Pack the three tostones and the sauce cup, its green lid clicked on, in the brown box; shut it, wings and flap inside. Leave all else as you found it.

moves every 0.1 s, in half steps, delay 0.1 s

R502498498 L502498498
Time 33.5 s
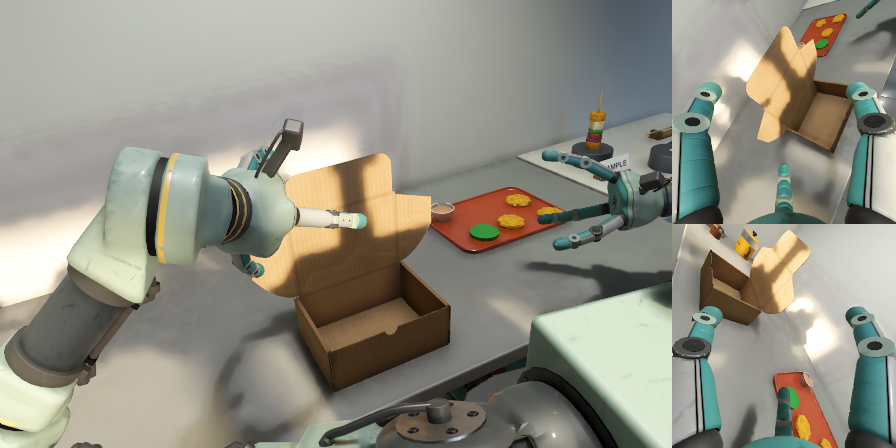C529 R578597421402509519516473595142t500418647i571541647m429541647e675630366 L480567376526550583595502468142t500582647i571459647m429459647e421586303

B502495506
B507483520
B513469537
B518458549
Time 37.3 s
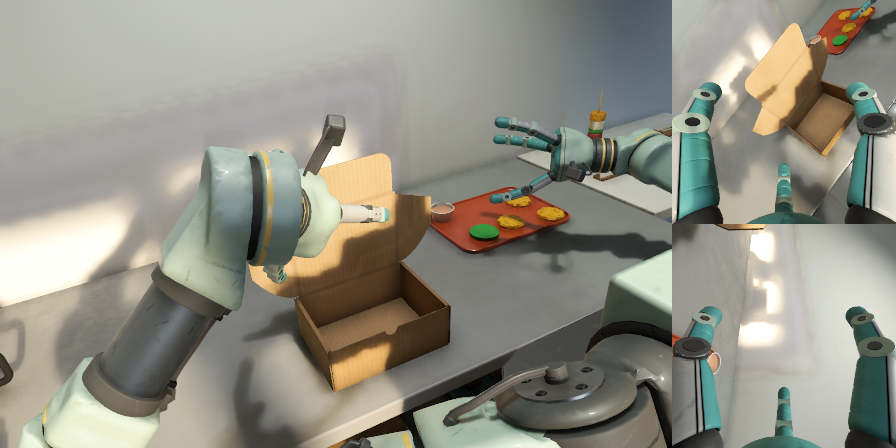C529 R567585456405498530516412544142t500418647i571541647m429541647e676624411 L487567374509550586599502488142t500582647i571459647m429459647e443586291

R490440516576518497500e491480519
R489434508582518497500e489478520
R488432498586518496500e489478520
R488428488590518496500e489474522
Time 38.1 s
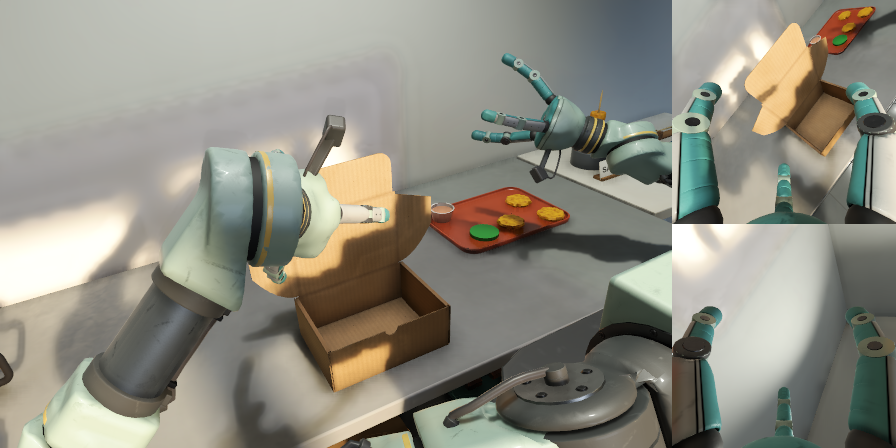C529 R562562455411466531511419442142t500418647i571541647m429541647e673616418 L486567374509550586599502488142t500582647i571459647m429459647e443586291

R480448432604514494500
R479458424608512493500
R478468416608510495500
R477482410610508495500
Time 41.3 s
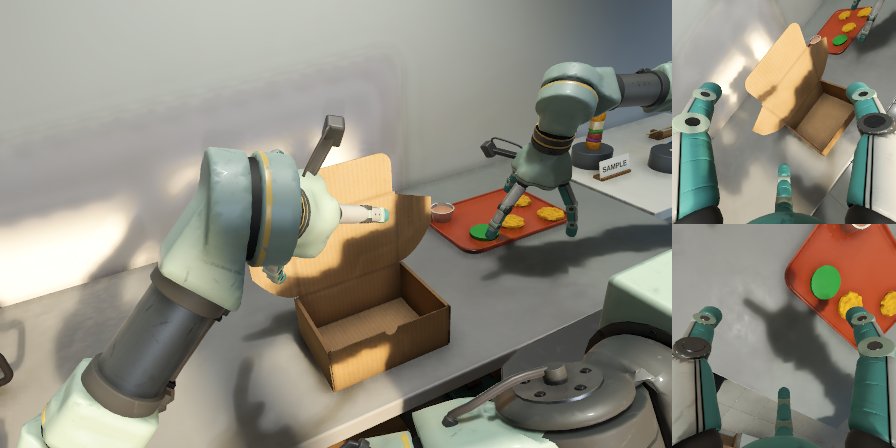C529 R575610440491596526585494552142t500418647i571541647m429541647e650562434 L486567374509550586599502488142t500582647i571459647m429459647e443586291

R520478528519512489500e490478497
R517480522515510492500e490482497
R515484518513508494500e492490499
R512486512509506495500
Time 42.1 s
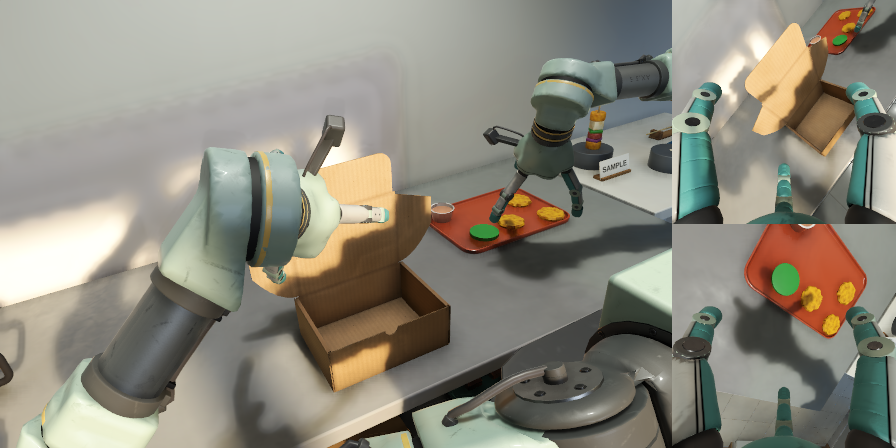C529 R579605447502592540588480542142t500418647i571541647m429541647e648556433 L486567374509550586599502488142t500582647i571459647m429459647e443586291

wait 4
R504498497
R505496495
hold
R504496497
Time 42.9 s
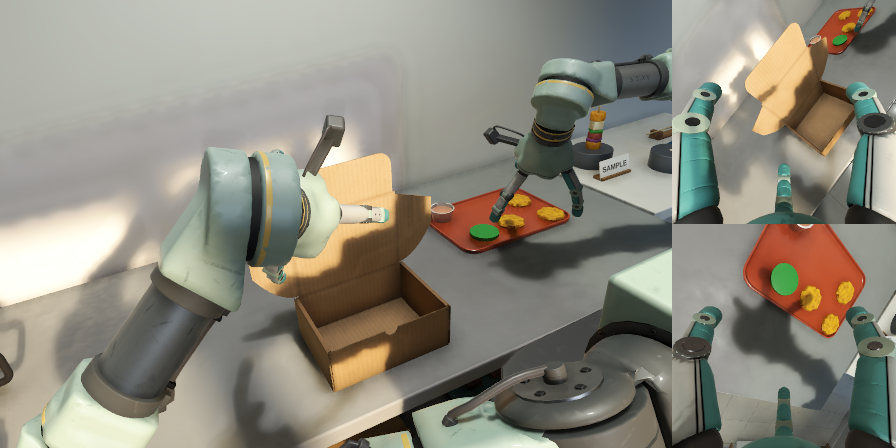C529 R580605447502591540589480542142t500418647i571541647m429541647e648556433 L486567374509550586599502488142t500582647i571459647m429459647e443586291

hold
hold
R491510523500498500500t500508500i493496500m507496500 L497498496
R479520551500496500500t500512500i490494500m510494500 L491498493
R467536581500494500500t500511500i490495500m510495500 L478496487
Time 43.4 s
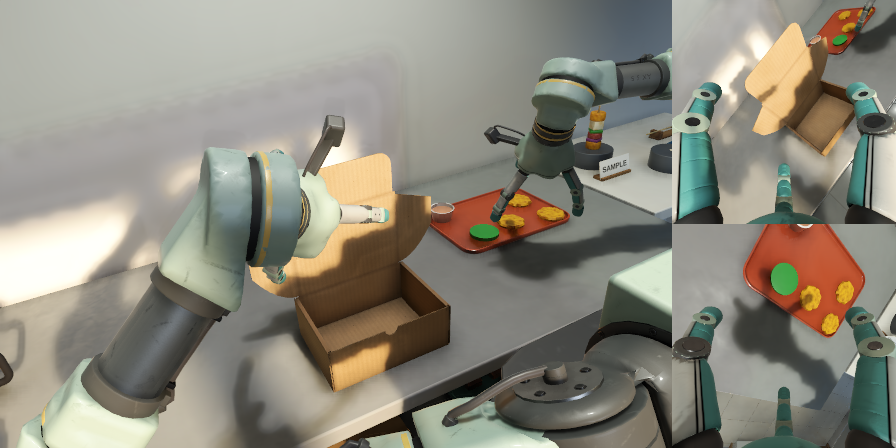C529 R579605448502591540588480542142t500420647i569540647m431540647e648556433 L486567374509550586599502488142t500582647i571459647m429459647e443586291

R457542599500494500500t500508499i491495499m509495499 L467496482
R452548608500494500500t500506500i491495500m509495500 L456496476
R454548607502494502500t500505500i491494500m509494500 L448498473
R465548586t500506500i490494500m510494500 L441498470
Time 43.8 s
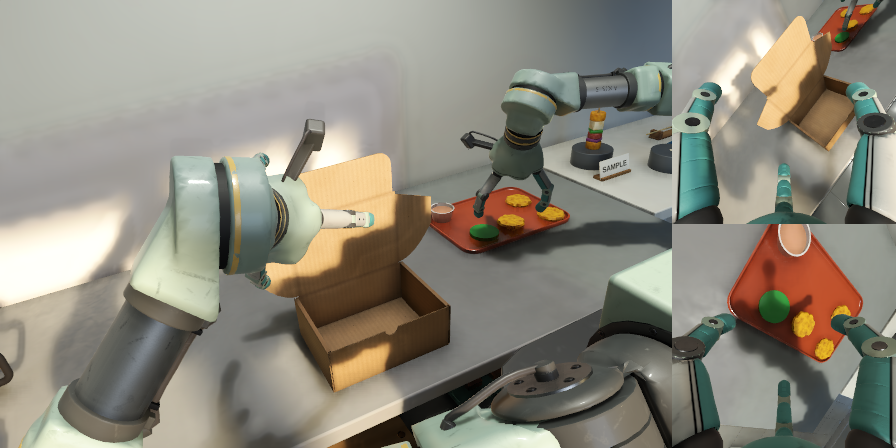C529 R572612464501592540587480545114t500434647i555532647m445532647e642562435 L481566371509550586599502488142t500582647i571459647m429459647e444588284

R478544558t500507500i490494500m510494500 L437498468
R490528530t500508500i496498500m504498500 L437498468
Rt500508500i496498500m504498500 L441498468
R500500502t500508500i498499500m502499500 L448498471
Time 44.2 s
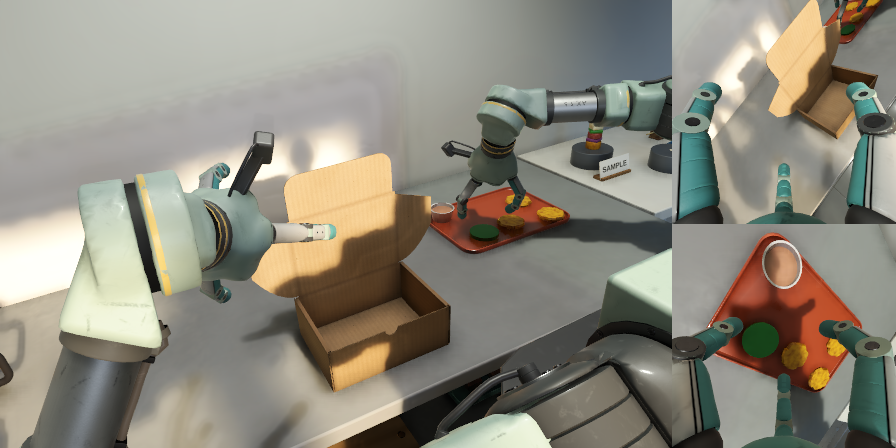C529 R567620476500592540586480546092t500442647i545526647m455526647e636568437 L469567366510550586599502488142t500582647i571459647m429459647e447594279

Rt500502500i491495499m509495499 L456498476
Rt500499500i499499500m501499500 L470498484
Rt500504500i496498500m504498500 L480496489
Rt500503500i503502500m497502500 L491496493
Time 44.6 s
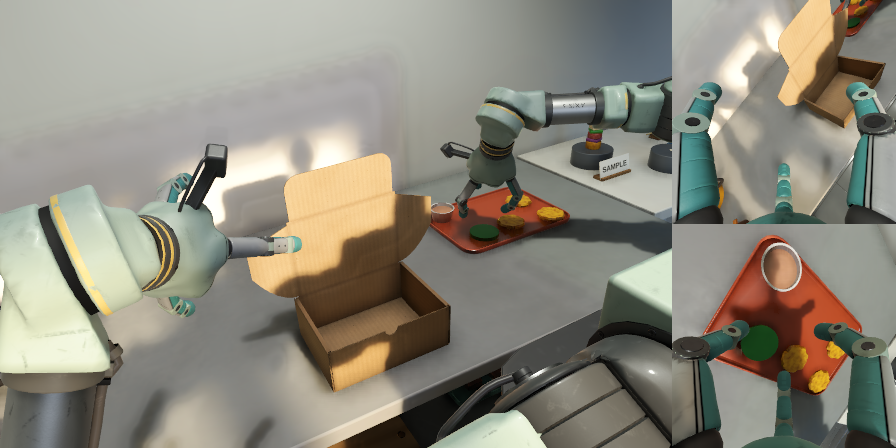C529 R566621477500591541586480546080t500447647i540523646m460523646e635568437 L461567362510549586599502488142t500582647i571459647m429459647e448598277

L497496496
hold
hold
hold
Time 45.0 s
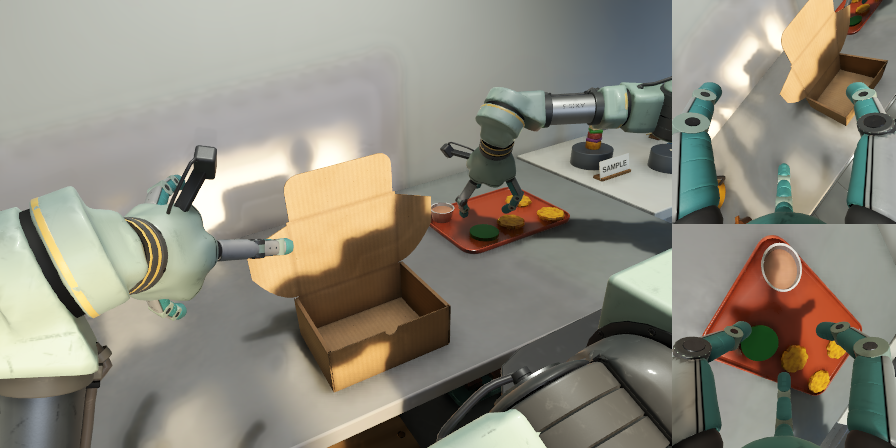C529 R566621477500591541586480546083t500450647i543525646m458525646e635568437 L459567361509550586599502488142t500582647i571459647m429459647e448598276

hold
hold
L506494497
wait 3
R504512497500502500500
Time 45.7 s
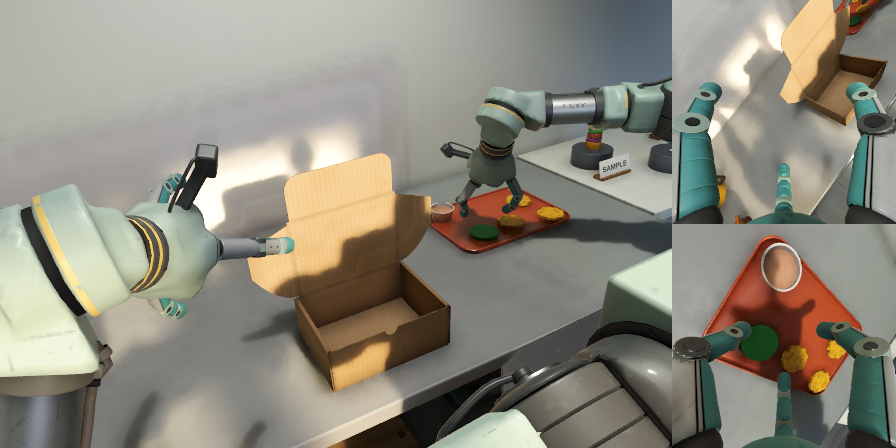C529 R566621477500591541586480546083t500450647i543525646m457525646e635568437 L459566361509550586599502488142t500582647i571459647m429459647e448598276

R503528495500504500500e490528503
R503546494500506500500
R501552494500508500500
R503546495
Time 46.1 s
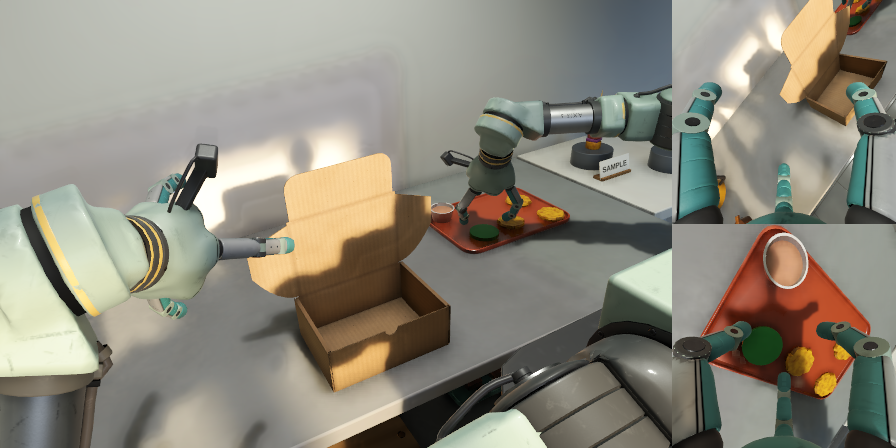C529 R566626476501591540587480544083t500450647i543525646m457525646e635571437 L459566361509550586599502488142t500582647i571459647m429459647e448598276

R504534497500504500500t500504500i496498500m504498500
R504518497t500512500i490494500m510494500
R504508497t500512500i490494500m510494500
R501502496t500512500i490494500m510494500
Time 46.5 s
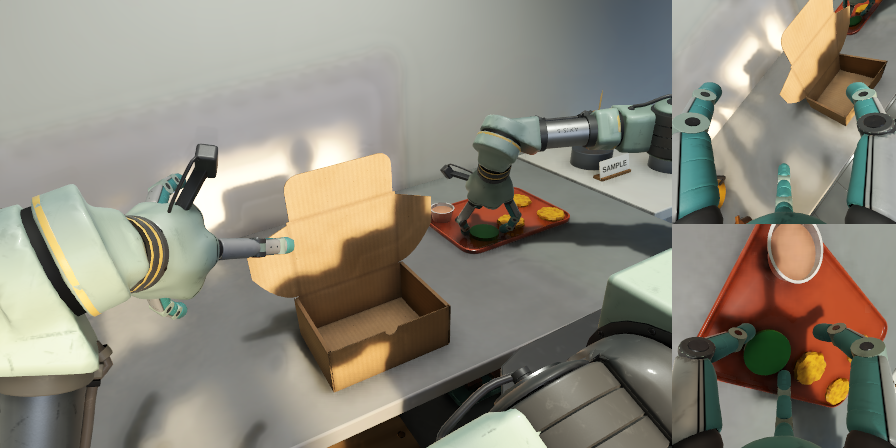C529 R567632476502591540588480542069t500458647i537521646m463522647e635576437 L459566361509550586599502488142t500582647i571459647m429459647e448598276

Rt500501500i496498500m500499500
R501502496t500503499i498499499m504495499
R503502495t500505498i497498499m506494498
R503498495
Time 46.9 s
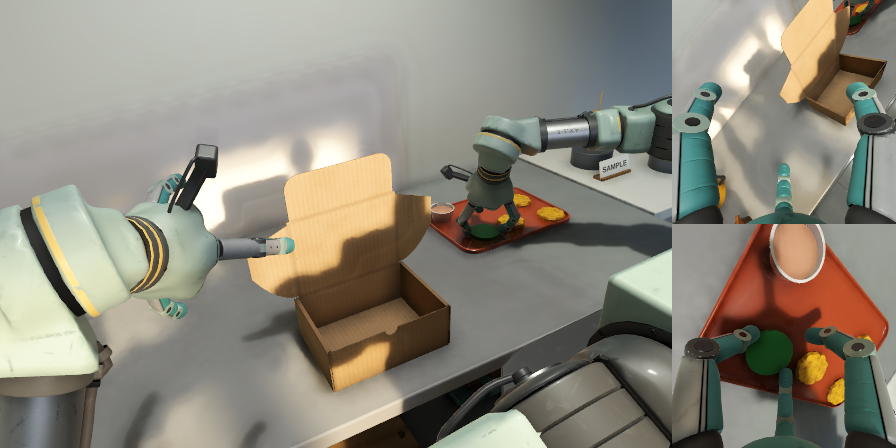C529 R566632475502591540588480542061t500460647i530518646m466523647e635576437 L459566361509550586599502488142t500582647i571459647m429459647e448598276

R503496495t500507498i496497499m507493498
R504494497t500507499i497498499
R504492497t500506499i497498499m506493499
R504490497
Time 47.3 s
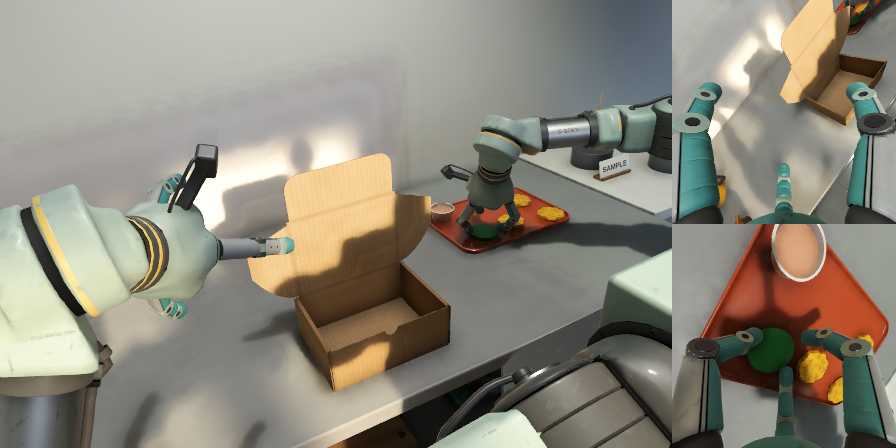C529 R566632475502591540588480542053t500464646i527515645m469521646e635576437 L459566361509550586599502488142t500582647i571459647m429459647e448598276

R502488498
R502478498
R502466498
R502460498
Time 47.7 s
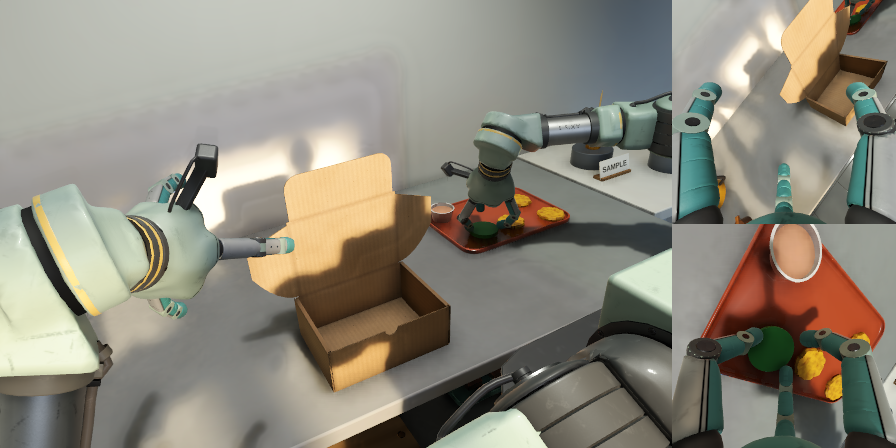C529 R566630475502591540588480542051t500465646i525514645m470521646e635574437 L459566361509550586599502488142t500582647i571459647m429459647e448598276

R502464498
R502476498
hold
hold
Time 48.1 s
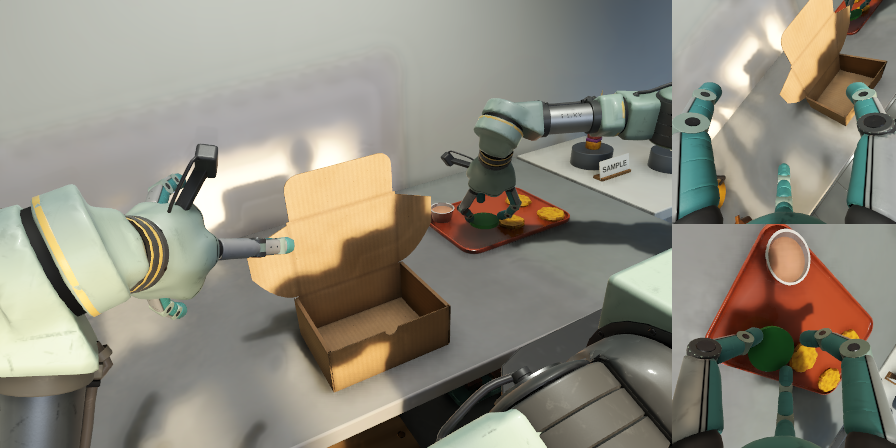C529 R566624474502591540588480542051t500465646i525514645m470521646e635571437 L459566361509550586599502488142t500582647i571459647m429459647e448598276

hold
R497488506
R490478517500496500500
R480476531500484500500
R473482540498472500500
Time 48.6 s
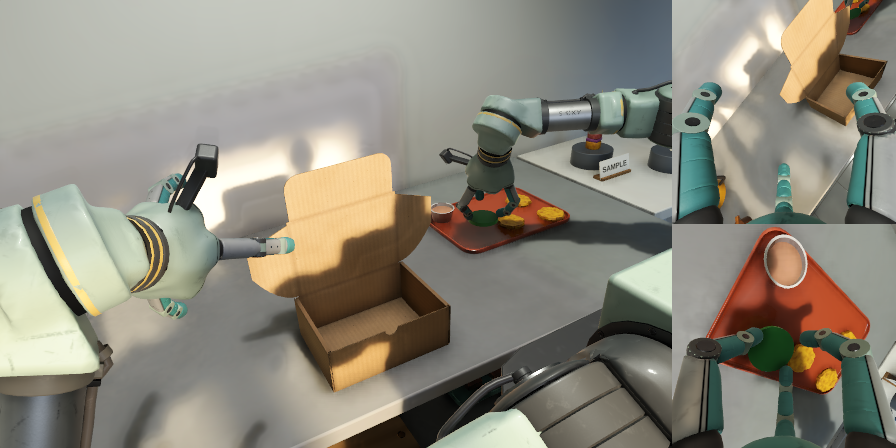C529 R566623476502591540588480542051t500465646i525514645m470521646e634569437 L460566361509550586599502488142t500582647i571459647m429459647e448598276

R472488544498462500500
R472490544500458502500
R472490542502458502500
R472490542502460502500
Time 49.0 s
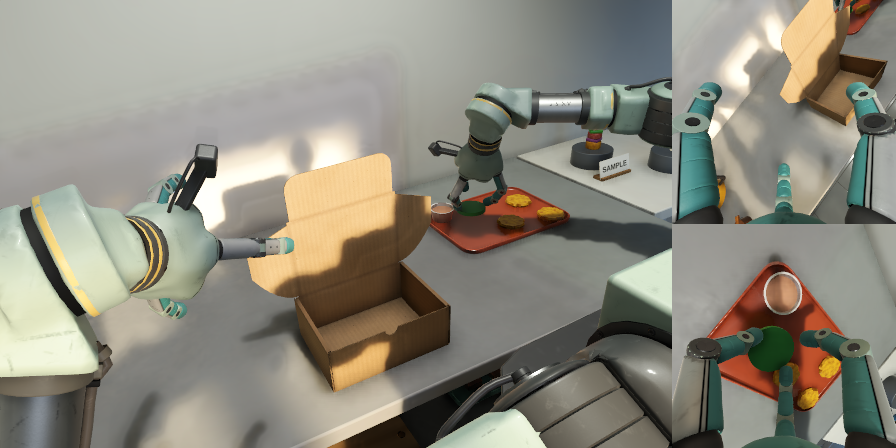C529 R560621483494592539578480559051t500465646i525514645m470521646e630569437 L459566361509550586599502488142t500582647i571459647m429459647e448598276

R473494540502470500500
R477498536
R485500522
R495498509500498502500
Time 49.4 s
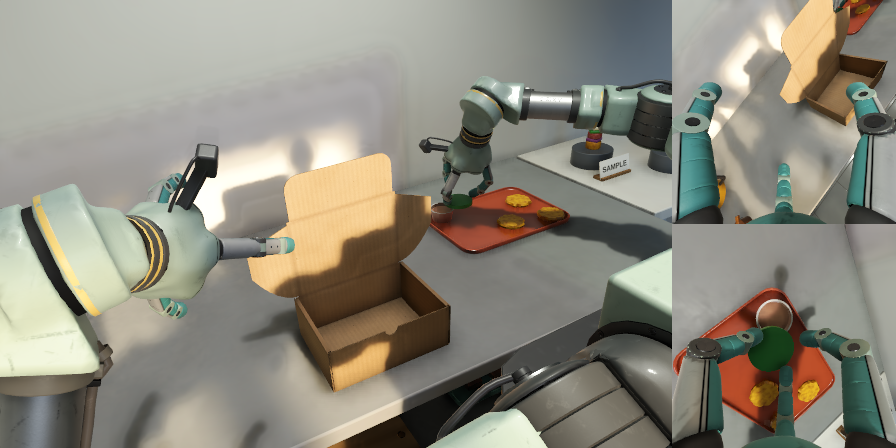C529 R554620490486592538565480573051t500465646i525514645m470521646e626570437 L460566361509550586599502488142t500582647i571459647m429459647e448598276

hold
hold
hold
hold
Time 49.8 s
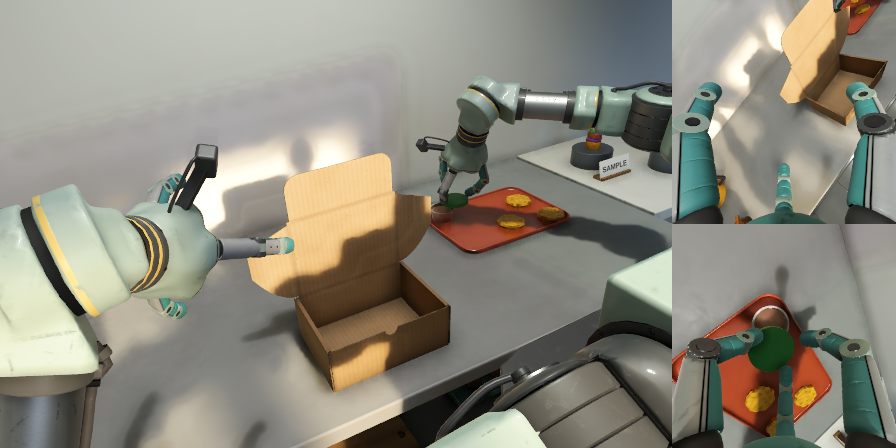C529 R554620492485592537564480574051t500465646i525514645m470521646e625570437 L460566361509550586599502488142t500582647i571459647m429459647e448598276

hold
R490500503501500496500
R479504507503500494500
R467508509507500489500
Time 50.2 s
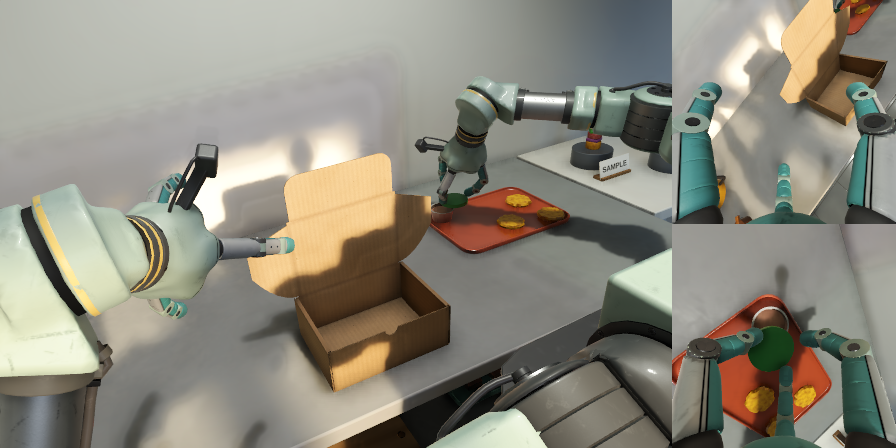C529 R552620492486592538564479574051t500465646i525514645m470521646e624570437 L460566361509550586599502488142t500582647i571459647m429459647e448598276

R463512511507500489500
R471514508505500491500
R484516504503500494500
R498516500
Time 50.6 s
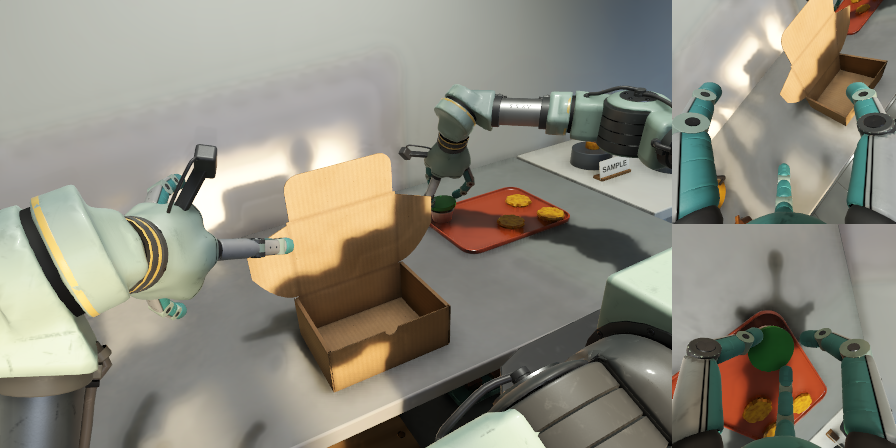C529 R546623494492591541563473573051t500465646i525514645m470521646e613570435 L459566361509550586599502488142t500582647i571459647m429459647e448598276

R504518499 L506496499
R504520499
R502524498
R502526498i499500500m505493498
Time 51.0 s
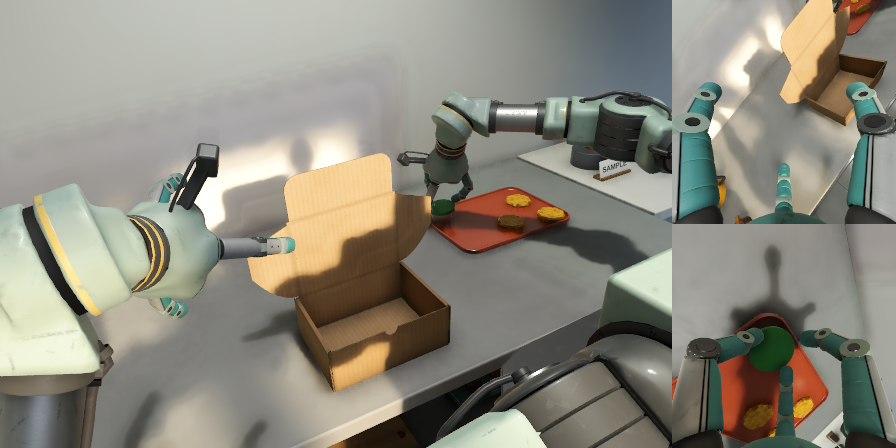C529 R546626494493591541562472573051t500465645i525514645m470522646e612572435 L460566361509550586599502488142t500582647i571459647m429459647e448597276

R504530499
hold
hold
hold
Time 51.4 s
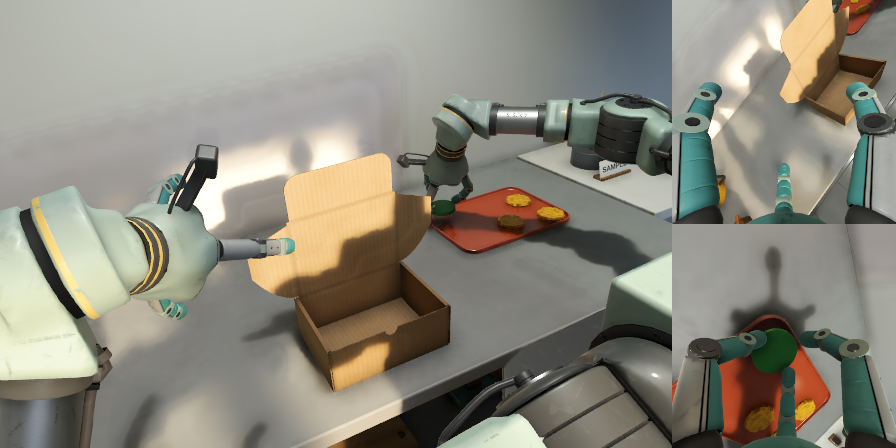C529 R546626494492591541562472573050t500469644i524514644m469525646e612573435 L460566360509550586599502488142t500582647i571459647m429459647e448597276

hold
R506534501
R506542501
R506542501
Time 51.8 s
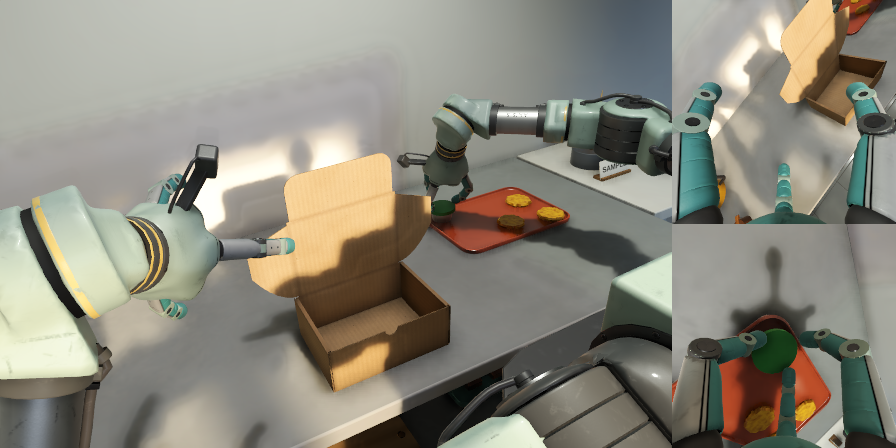C529 R546626494491591541562473573050t500470643i524514644m469526646e612573435 L460566361509550586599502488142t500582647i571459647m429459647e448597276

hold
hold
R509540505
R509542505
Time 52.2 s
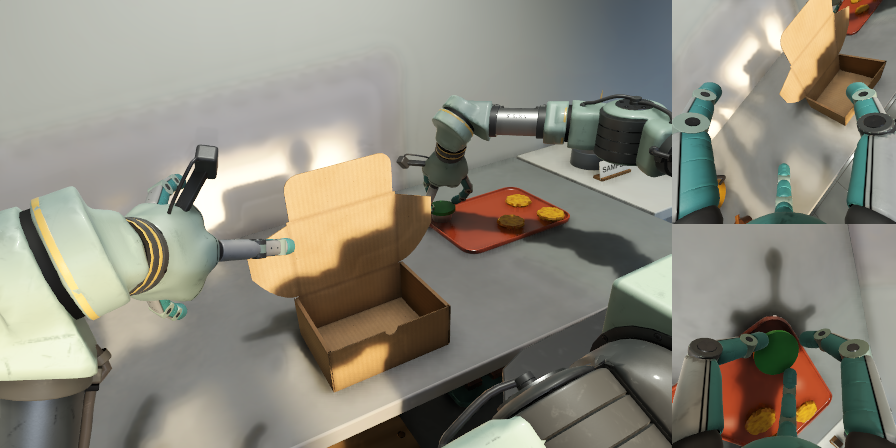C529 R545627494491591541562473573049t500472642i524514644m469528646e612574435 L460566360509549586599502488142t500582647i571459647m429459647e448597276

R509550505
R509556505e496536499
Re496538501 Le499504508
R511556507499502496500
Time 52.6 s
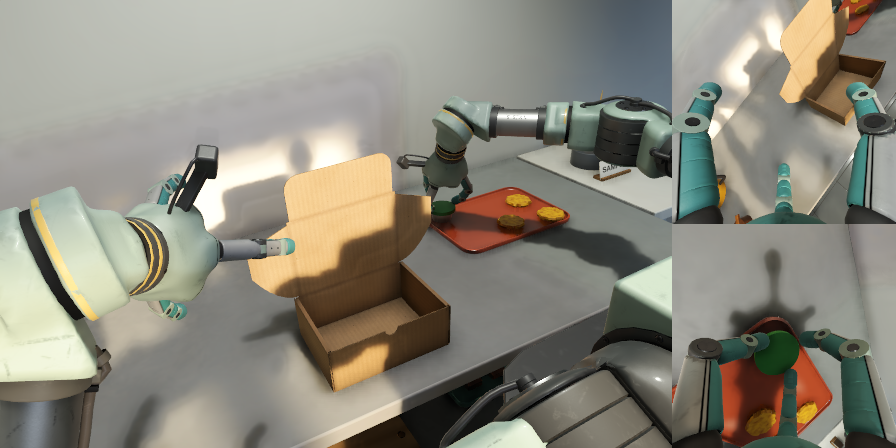C529 R545627493491591542563473573049t500473641i524514644m469529646e611574435 L460566360509549586599502488142t500582647i571459647m429459647e448597276

R511554507
hold
hold
R511534507
R511516507
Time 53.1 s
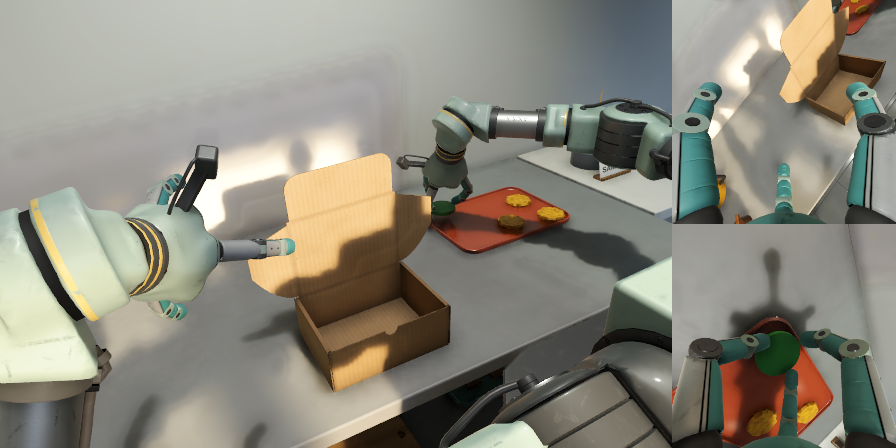C529 R545627493491591542563473573049t500474641i524514644m469530645e611575435 L460566360509549586599502488142t500582647i571459647m429459647e448598277

R511496507
R511478505
R508462501
R506450497
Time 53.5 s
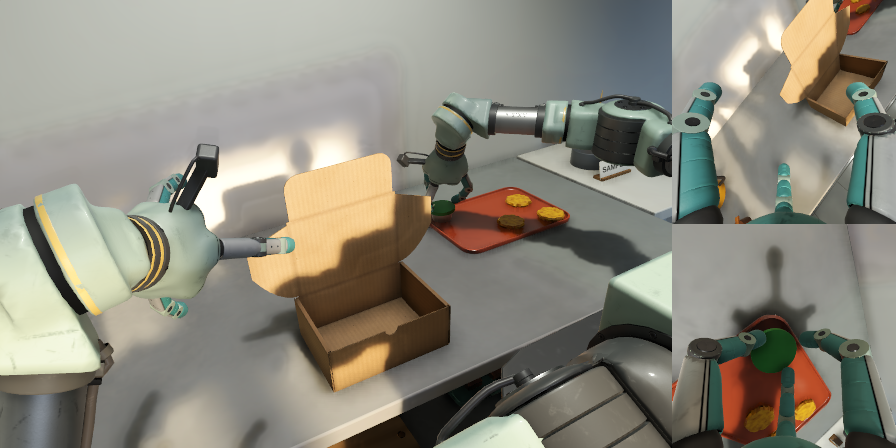C529 R546626494492591540563473573050t500467645i524514644m469523646e612573435 L460566362509550586599502488142t500582647i571459647m429459647e448598278

R501454496
hold
hold
hold
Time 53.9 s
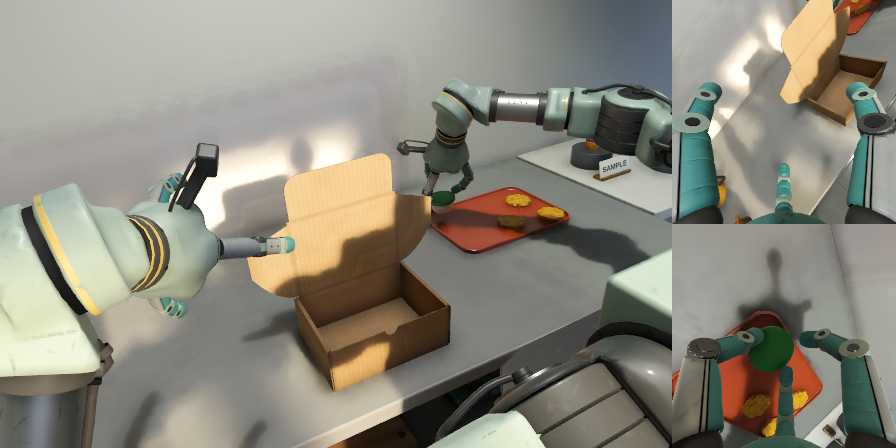C529 R546619494493591541563472573051t500465646i524514644m470521646e612569435 L460566361509550586599502488142t500582647i571459647m429459647e448598277

hold
R504498497
hold
hold
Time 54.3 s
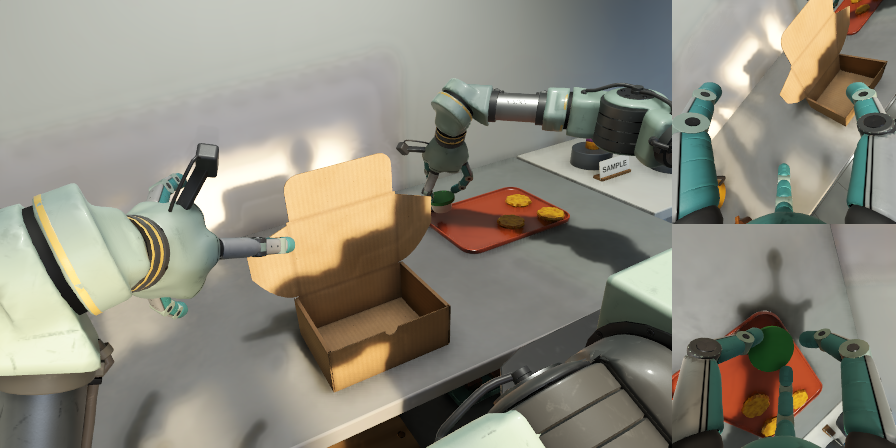C529 R546619494493591541563472573051t500465646i524514644m470521646e612569434 L460566361509550586599502488142t500582647i571459647m429459647e448598277

hold
R508482471
R512468440500498500500
R517458405498490500500
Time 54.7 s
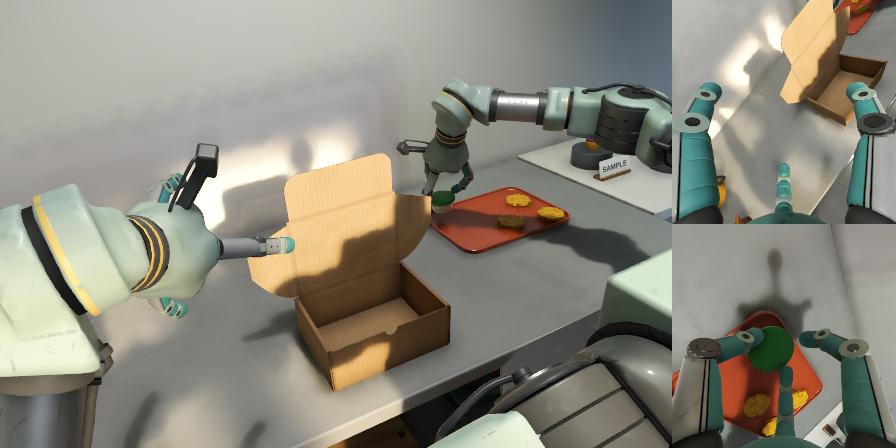C529 R546619493493591541563472573051t500465646i524514644m470521646e612568435 L460566361509550586599502488142t500582647i571459647m429459647e448598277

R520458382494482501500
R522460370492472499500
R520462368490466499500e553476501
R518464368490460497500e546484500
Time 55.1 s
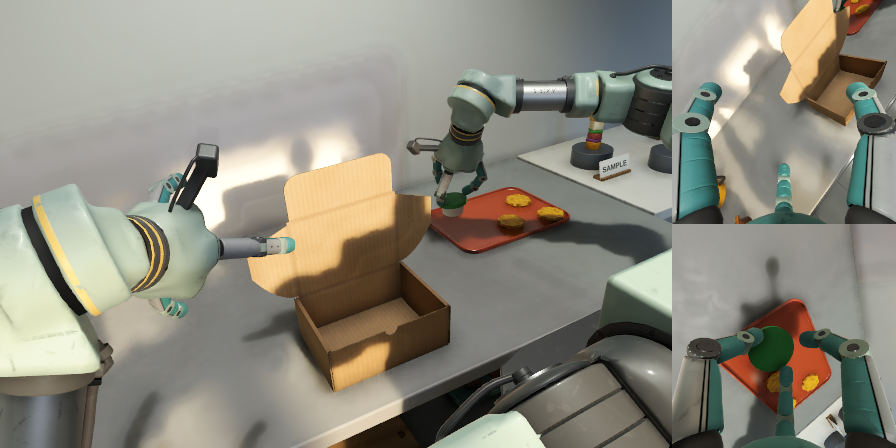C529 R549612475489592539556473579051t500465646i524514644m470521646e624562436 L460566361509550586599502488142t500582647i571459647m429459647e448598277

R516466371490458497500
R513468375490454497500
R510472382490452499500
R503478389492452499500
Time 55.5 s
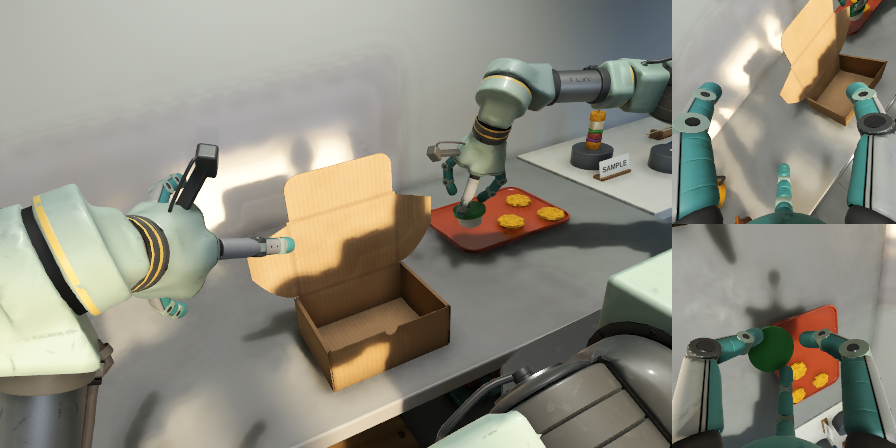C529 R551606452482594530534477591051t500465646i524514644m470521646e632559435 L460566361509550586599502488142t500582647i571459647m429459647e448598277

R496482396492452501500
R487486403492452501500
R476488413494452501500
R463492420494452501500
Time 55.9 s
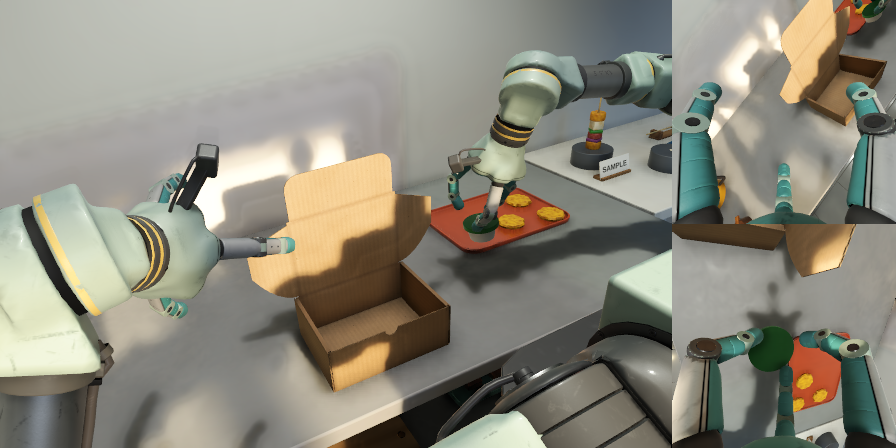C529 R550603433474595519506481598051t500465646i524514644m470521646e634557435 L460566361509550586599502488142t500582647i571459647m429459647e448598277

R450492428496452503500
R437494436497454505500
R428494443497454505500
R416494449497454506500
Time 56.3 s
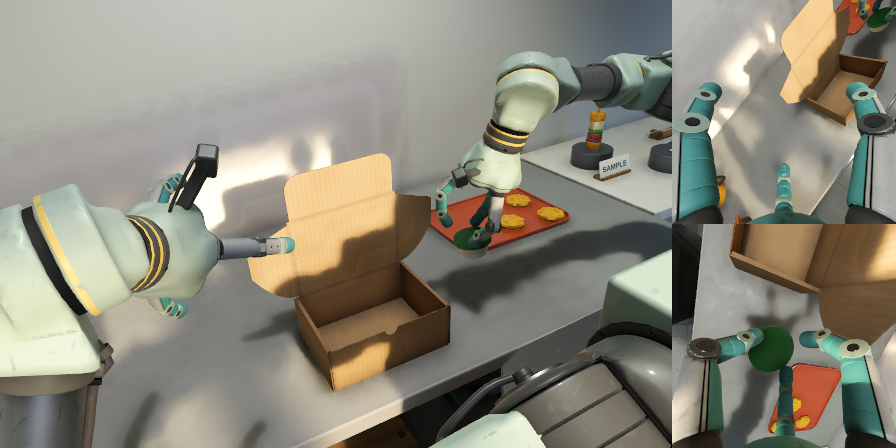C529 R542602419469595509477484596051t500465646i524514644m470521646e626557435 L460566361509550586599502488142t500582647i571459647m429459647e448598277

R409494452497452506500e418518491
R405496455499452508500
R405502455499454510500
R409514458500456512500
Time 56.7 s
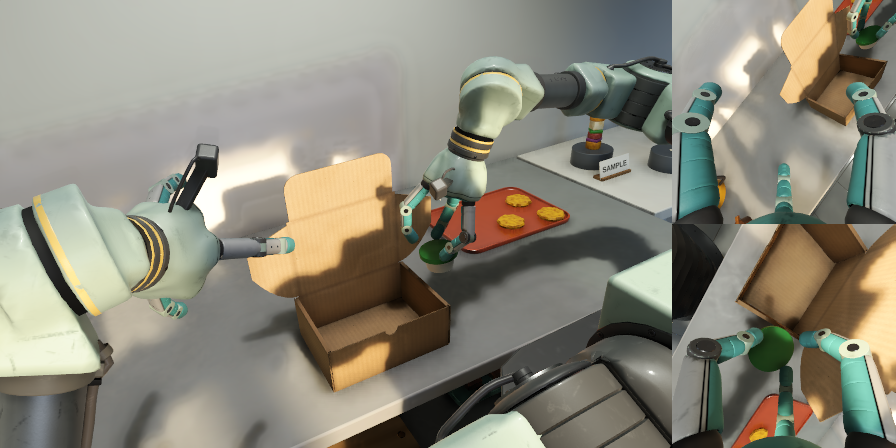C529 R526602410465594497451484586051t500465646i524514644m470521646e612559433 L460566361509550586599502488142t500582647i571459647m429459647e448598277

R420532465500460512500
R444560475501468510500
R468586486501478508500
R489594495
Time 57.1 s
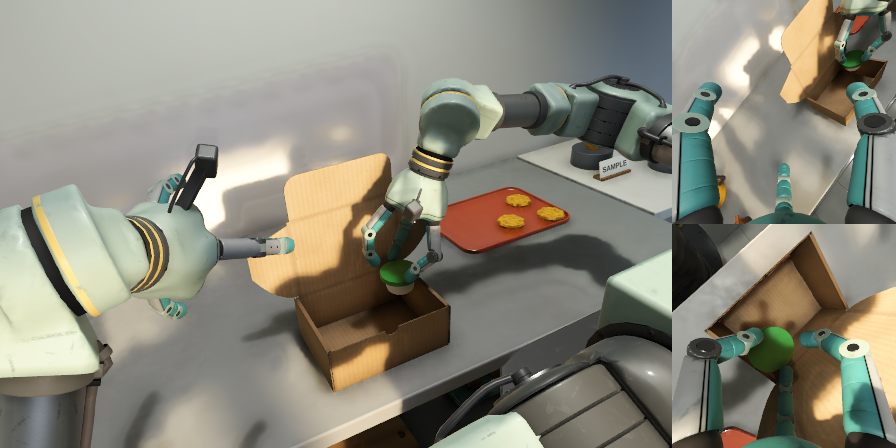C529 R511607403461591488432481571051t500465646i524514644m470521646e600565430 L459566361509550586599502488142t500582647i571459647m429459647e448598277

R500586500
R504562501
R504542499e500540500
R501520496t500501500i504502501m502495499
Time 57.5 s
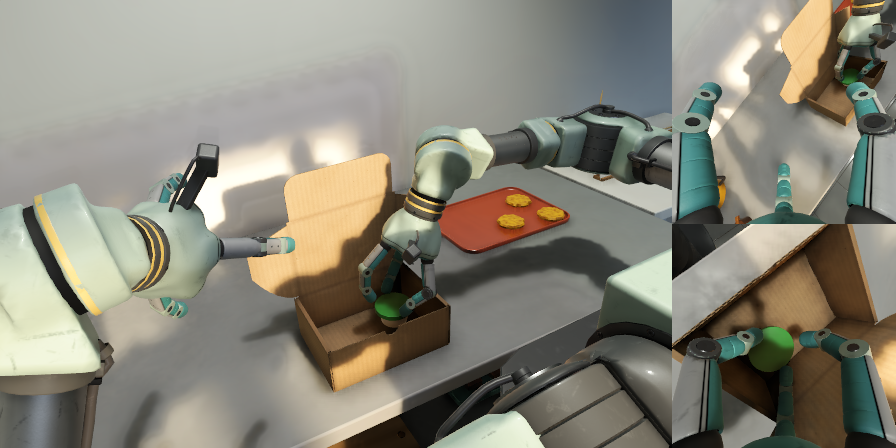C529 R509623403460591486429479567051t500465646i524514644m470521646e600576431 L460566361509550586599502488142t500582647i571459647m429459647e448598277

R497506496t500495500i510505502m496499500
R497496496t500491501i513508502m492502501
Rt500491500i511506501m491504501
Rt500495500m494503500
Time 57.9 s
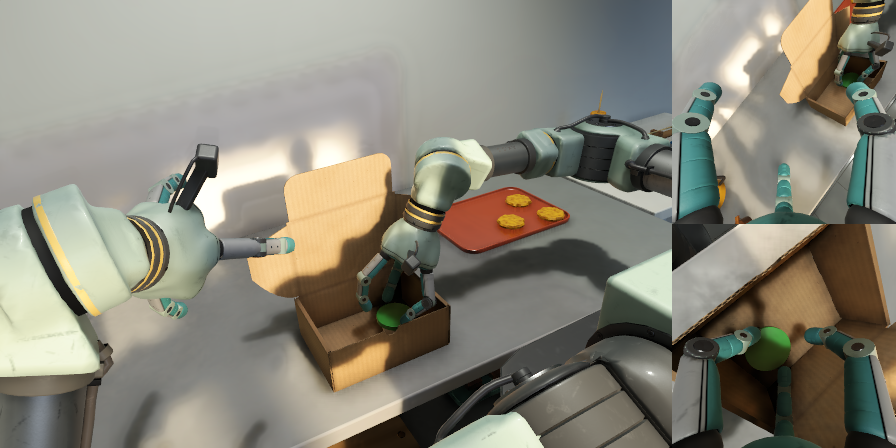C529 R508626403460591486429479567061t500460646i533519646m467520646e599579431 L460566361509550586599502488142t500582647i571459647m429459647e448598277

hold
hold
R508472501
R517446504500502500500
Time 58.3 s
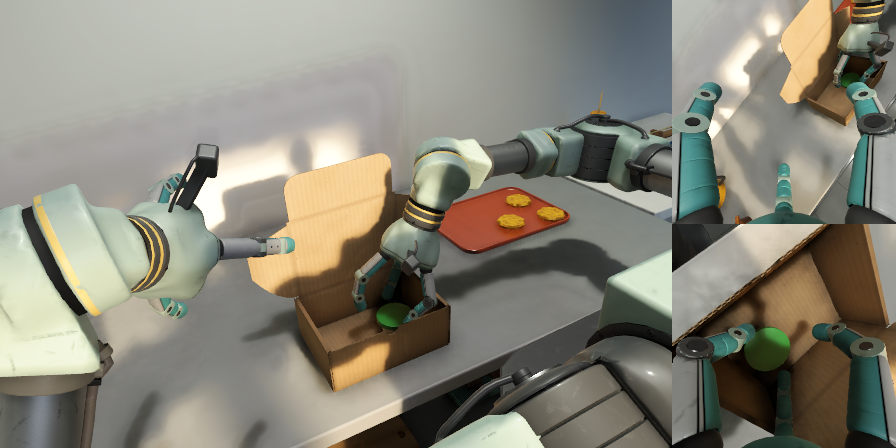C529 R508625403460591486429479567074t500455646i539522646m461523646e599579431 L460566361509550586599502488142t500582647i571459647m429459647e448598277

R536424509500510498500
R557424516501520494500
R574438522501530492500
R582456527501538492500t500497500i503502500m497502500
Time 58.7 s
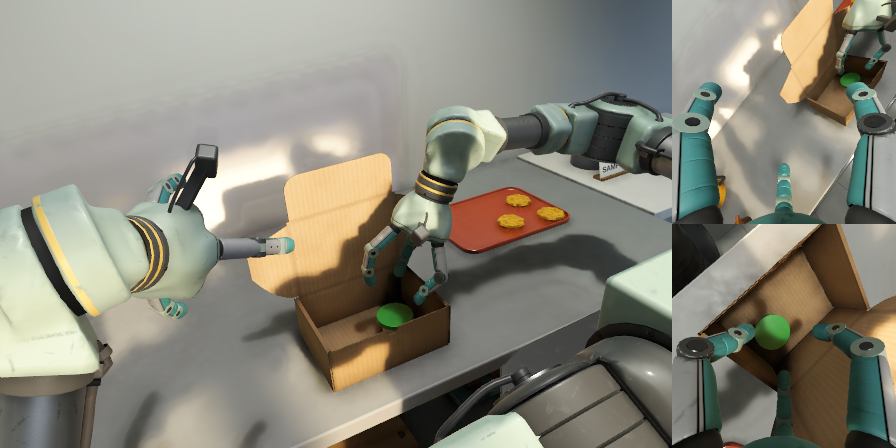C529 R515614405461592490434480573074t500455646i539522646m461523646e603571432 L460566361509550586599502488142t500582647i571459647m429459647e448598277

R587474530499542492500
R587486532499544492500t500497500
R585492533499544492500m499500500
R583494533501544492500
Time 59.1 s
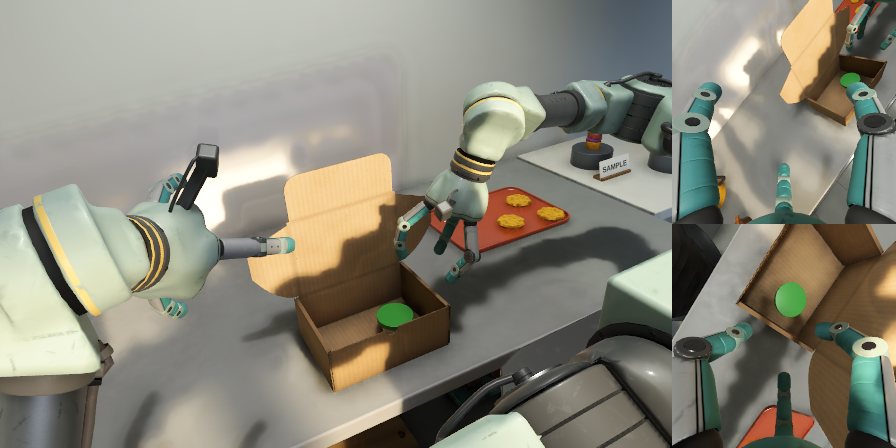C529 R530609411464593499454483587080t500452646i541524646m458524646e615565435 L460566361509550586599502488142t500582647i571459647m429459647e448598277

R582494535501546494500e559494506
R580494537501546494500
R575496542499546496500
R571496547501544496500
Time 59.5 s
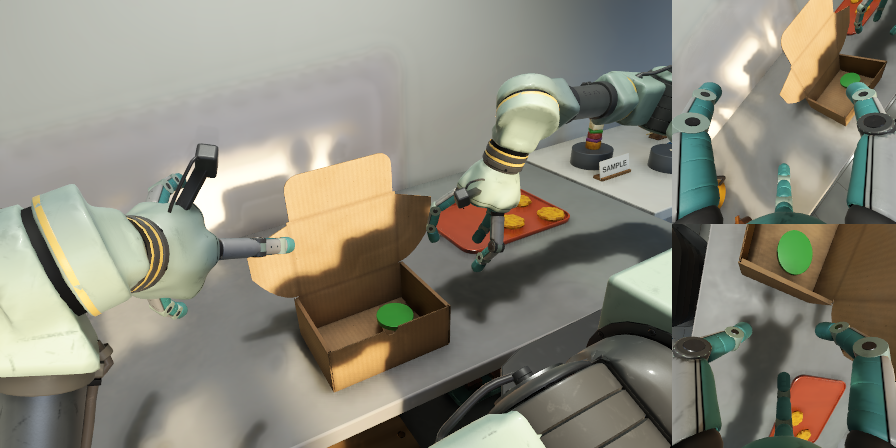C529 R544609418469595509479484597080t500452646i541524646m458524646e627563436 L460566361509550586599502488142t500582647i571459647m429459647e448598277

R566496551502544498500
R560496556502544500500
R555496563502546500500
R552496571502546502500
